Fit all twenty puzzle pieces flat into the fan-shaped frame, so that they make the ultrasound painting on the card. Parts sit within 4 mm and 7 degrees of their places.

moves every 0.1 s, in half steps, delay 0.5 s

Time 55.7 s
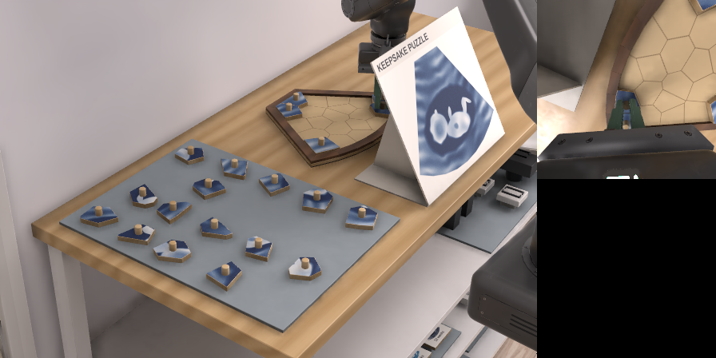C532 R561709657500600500400500508011e576589590

hold
R500488497
R497476497
R490468493500502500500
R476470485501506501514
R452474472500510500500
R429480458500514500500
R406486444500518500500
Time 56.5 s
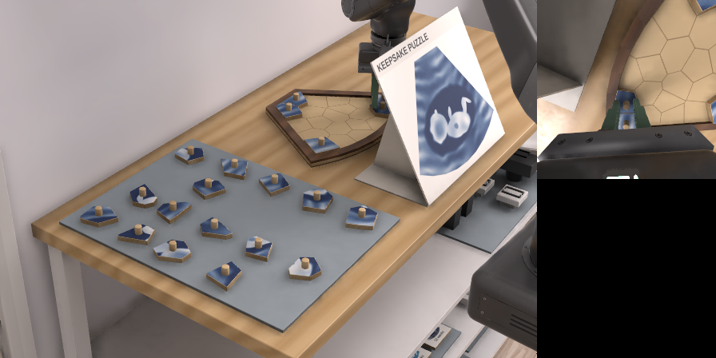C532 R561709657500600500400500508023e576588590

R393490432500522500500
R391494423500524500500
R395496416500524500500
R405498406500522500500
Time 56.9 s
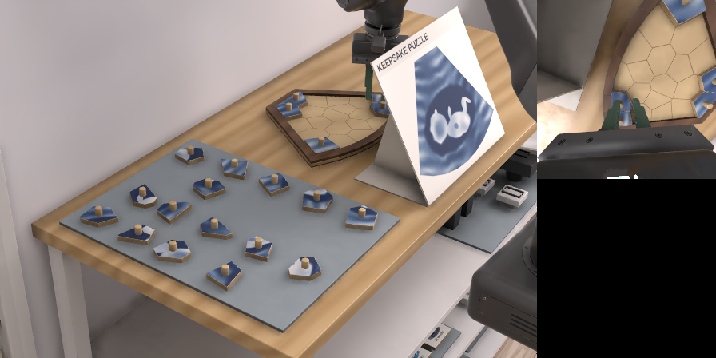C532 R555703654500600500401500512031e574585586

R417498396500522500500
R440498385501522501500
R466498374501524501500
R499498370499524501500
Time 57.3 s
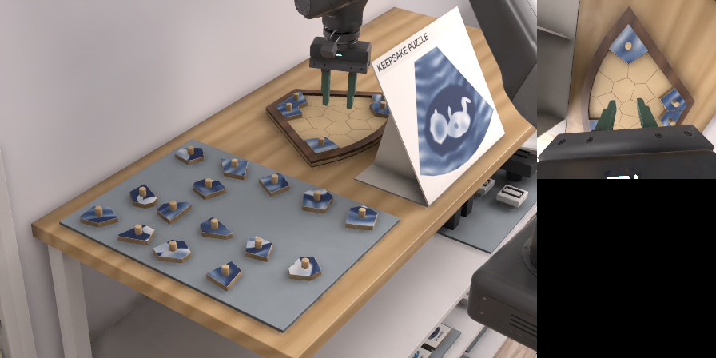C532 R533701641500600500404500527037e563583577

R526498371499522501500
R549498377499522501500
R561498381500524500500
R573502386499524499500
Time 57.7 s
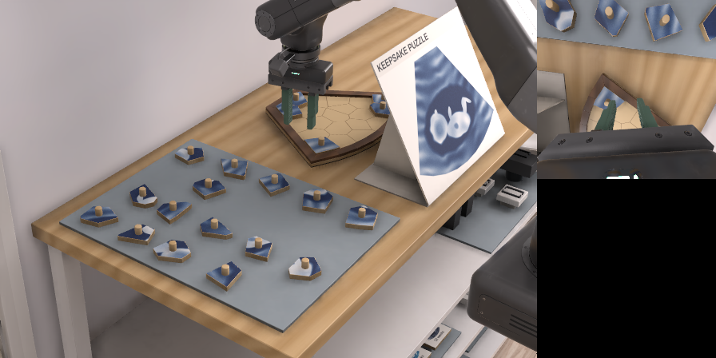C532 R516701619501600500410501543037e554579563

R576504392497522500500
R570508406499520501500
R562512423500516500500
R545516446499512499500
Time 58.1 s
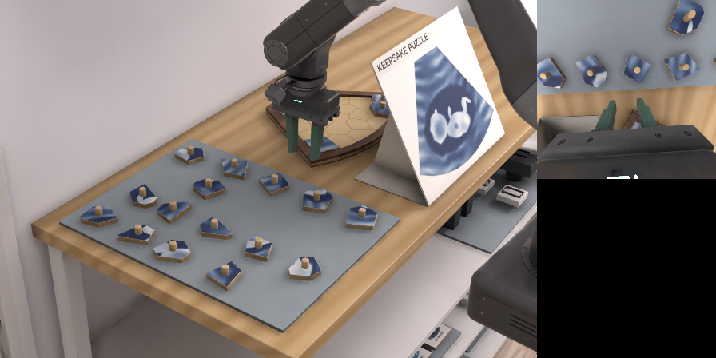C532 R519701592500600500418500558037e556568549

R528516466499508499500
R514510483
hold
hold
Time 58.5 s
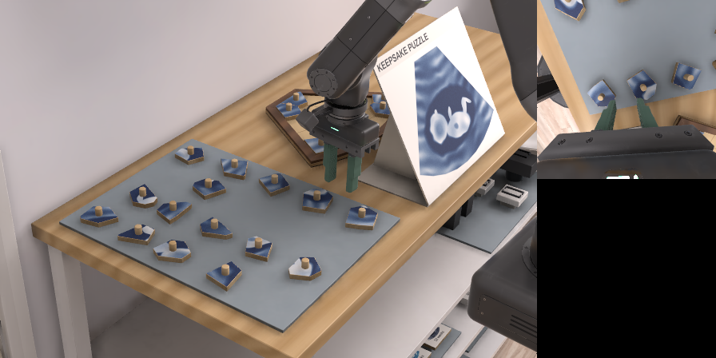C532 R534702569500600500429500571037e562560537

hold
hold
hold
R501500501
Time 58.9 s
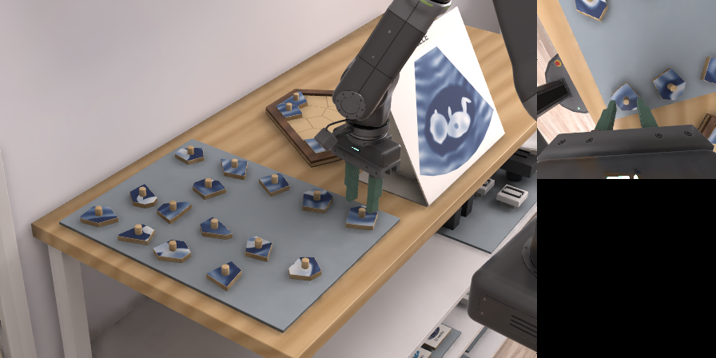C532 R541705561500600500434500575037e561560534

hold
R503500500
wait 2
R503508500
R503518500
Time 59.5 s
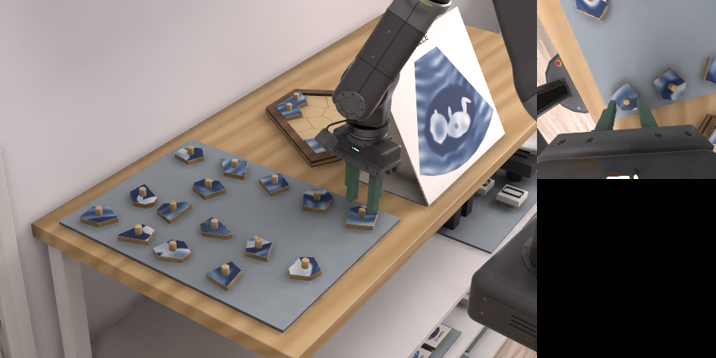C532 R541705561500600500434500575037e561560534

R501522501
R501518501500500500463
R501510499
R501504499
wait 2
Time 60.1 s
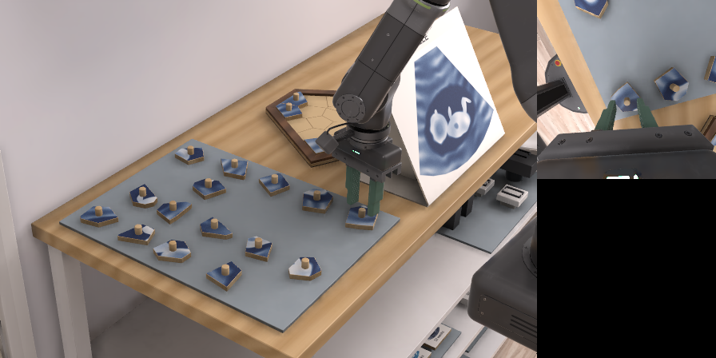C532 R541707561501600500434501575037e559561535

hold
hold
hold
R501486499
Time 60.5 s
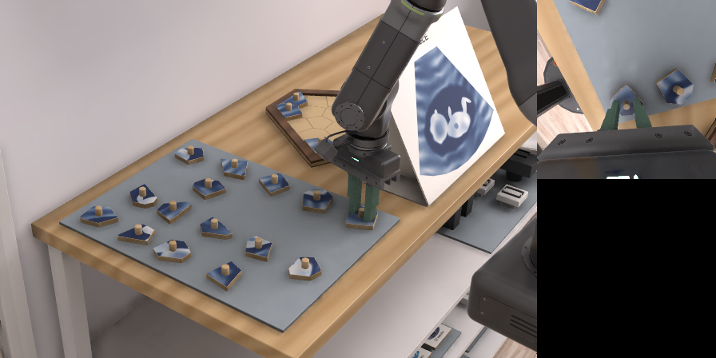C532 R541710561501600500434501575014e557563536

R500474500
R494464509501498501500
R485462519500492500500
R465464536500484500500
R448472556500478500500
R437482575500470500500
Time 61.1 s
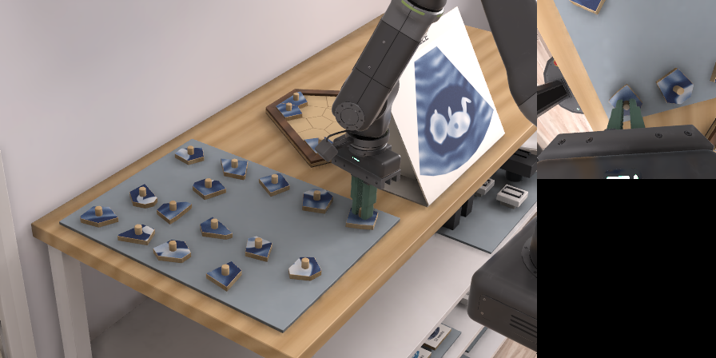C532 R541709561501600500434501575011e558563536

R431490592500464500500
R441494605500462500500
R458498613500462500500
R488498617501462501500
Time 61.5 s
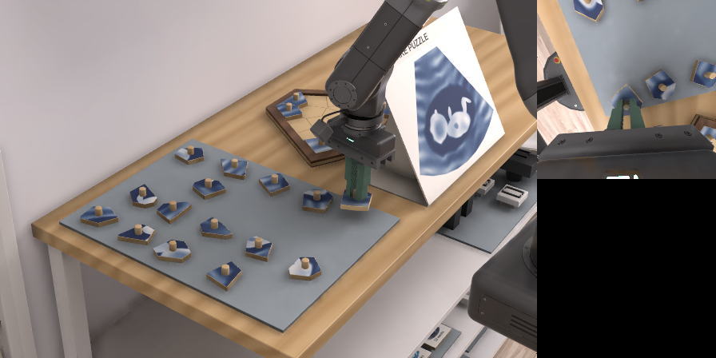C532 R537701565500600500429500571011e563559535

R515500619501462501500
R540500613501462501500
R555504607501462501500
R559508591500466500500
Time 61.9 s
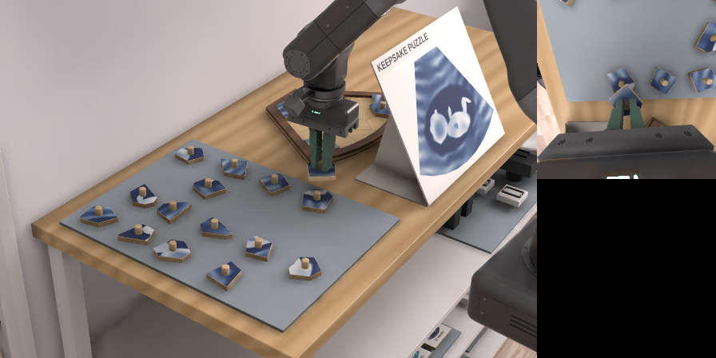C532 R524699584501600499414501551011e559565544

R554512573501472499500
R540514548501480499500
R524512530501486501500
R511508514
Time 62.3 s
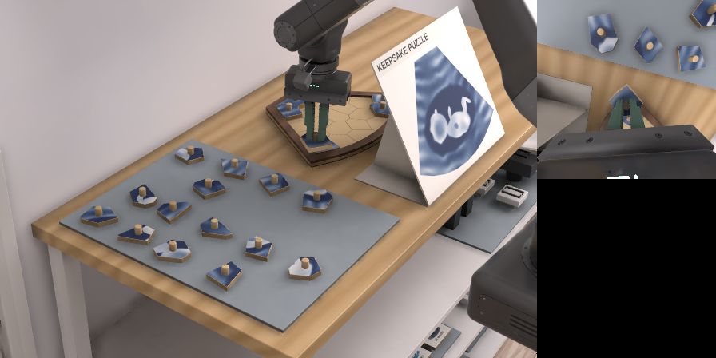C532 R525699609500600499403500525011e560571558

hold
R500498497501500499500
hold
hold
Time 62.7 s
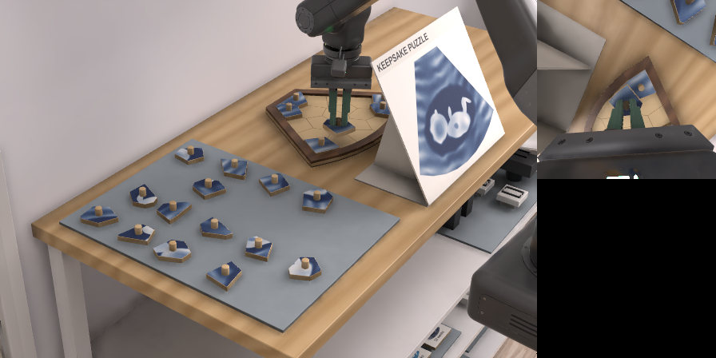C532 R536702626500600499400500504011e564575569

hold
hold
hold
hold
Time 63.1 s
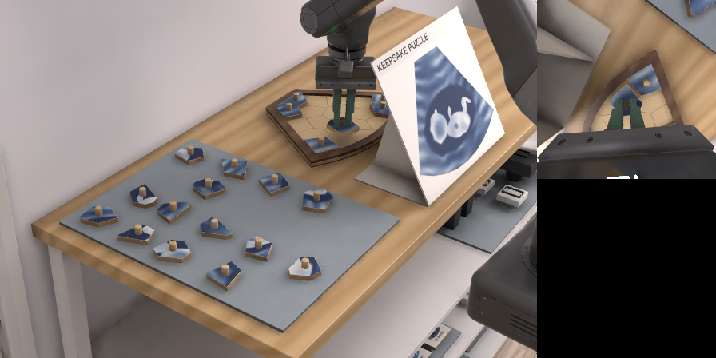C532 R537703628500600500400500501011e565576570

R501506499
R501514499
R501518499
R501518499
R501516499
R501514499
R501508496
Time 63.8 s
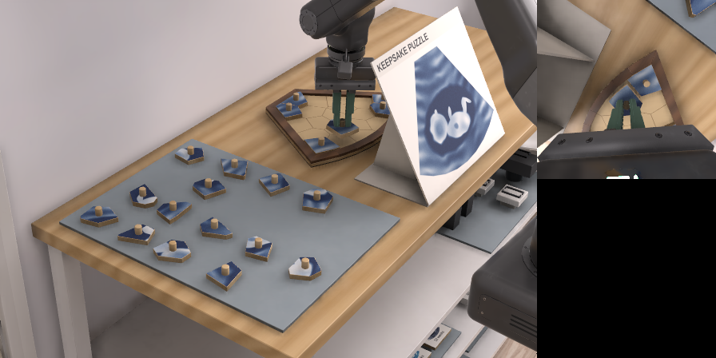C532 R537704628500600500400500501011e564576571

R501504493
R501502496
R500504497
hold
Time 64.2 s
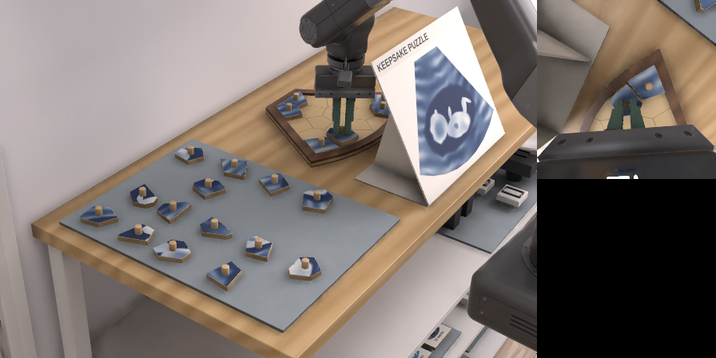C532 R538708628500600500400500501011e563579572

hold
hold
hold
R501500499500500500513
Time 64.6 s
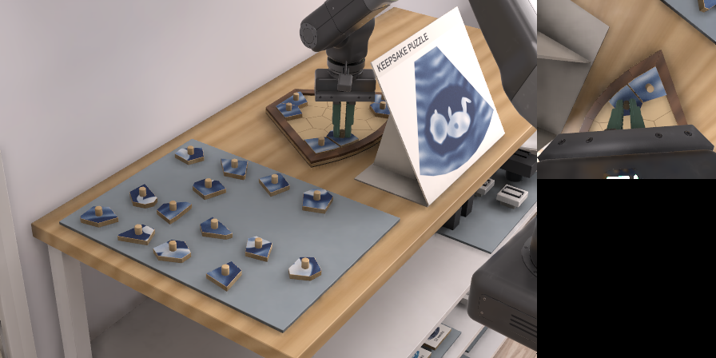C532 R538709627500600500400500501011e562580573

hold
hold
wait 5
R501486499
R500474497
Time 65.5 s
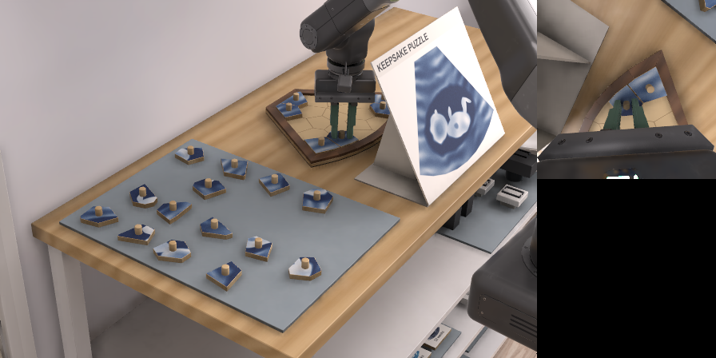C532 R538710627500600500400500501024e562580573

R496468490500498500500
R487472479500496500513
R476476462500492500500
R464478442500488500500
R456486423500484500500
